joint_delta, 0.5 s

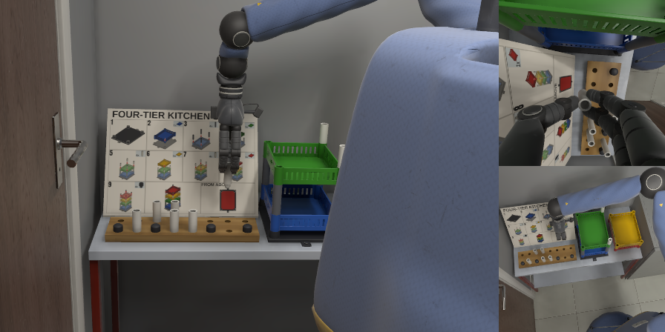R joints 117 14 -124 93 -62 28 10, 804 -7 162, -5 3 -100, -92 40 6, 6, tips 0 -15 175, 15 16 177, -15 12 177. Torso joints 557. Camera -477 667 641, 82 -47 -31, -48 -87 5

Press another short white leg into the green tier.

R574546454460463582389494t500526486i500477490m500482491
